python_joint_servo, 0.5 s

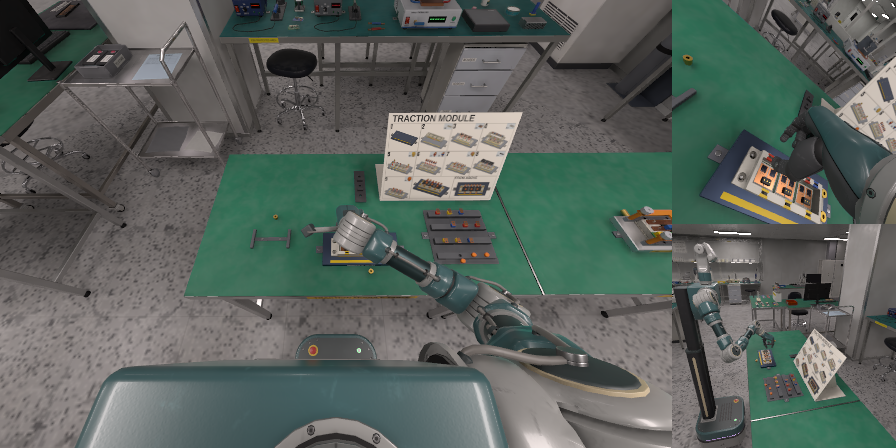R joints 22 29 -56 118 2 -84 60, 449 -22 75, 2 1 -100, 100 1 2, 15, tips 14 26 124, 15 67 125, 6 44 74, -10 40 66, -21 39 59. Torso joints 785. Base. Head 0 60. Camera 119 -3 689, 50 0 -87, 0 -100 0
arm.servo_j([0.384, 0.500, -0.972, 2.057, 0.033, -1.473, 1.044])
arm.gripper.move(0.015)
arm.move_thumb(0.014, 0.026, 0.124)
arm.move_index(0.015, 0.067, 0.125)
arm.move_middle(0.006, 0.044, 0.074)
arm.move_ring(-0.010, 0.040, 0.066)
arm.move_little(-0.021, 0.039, 0.059)
torso.move(0.785)
base.move(0.000, 0.000, 0.000)
head.move(0.002, 1.050)

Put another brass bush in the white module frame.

arm.servo_j([0.536, 0.137, -1.053, 1.713, -0.039, -1.517, 1.053])
arm.move_thumb(0.015, 0.025, 0.124)
arm.move_little(-0.021, 0.040, 0.059)
